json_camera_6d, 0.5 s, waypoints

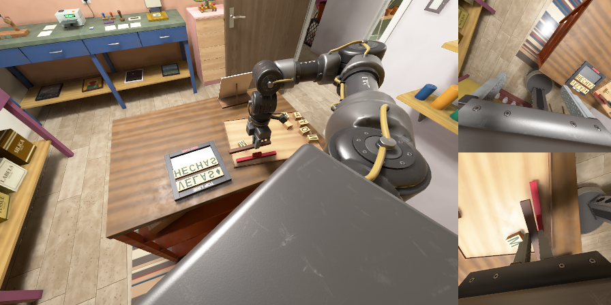R 112 -36 713, 1 61 79, 29 75 -59, 16. L -548 -20 245, 1 61 79, 73 -55 41, 110. Base. Head -43 53. Camera 1491, -1 -61 -79
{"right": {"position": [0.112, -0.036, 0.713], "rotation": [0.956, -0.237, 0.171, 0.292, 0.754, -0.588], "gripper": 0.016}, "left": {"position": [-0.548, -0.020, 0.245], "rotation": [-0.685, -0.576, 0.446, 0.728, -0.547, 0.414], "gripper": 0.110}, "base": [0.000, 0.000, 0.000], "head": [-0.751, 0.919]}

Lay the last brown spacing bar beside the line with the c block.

{"right": {"position": [-0.073, -0.008, 0.718], "rotation": [0.929, -0.294, 0.224, 0.369, 0.735, -0.568], "gripper": 0.009}, "left": {"position": [-0.548, -0.019, 0.245], "rotation": [-0.686, -0.575, 0.446, 0.728, -0.548, 0.413], "gripper": 0.110}, "base": [0.000, 0.000, 0.001], "head": [-0.750, 0.919]}
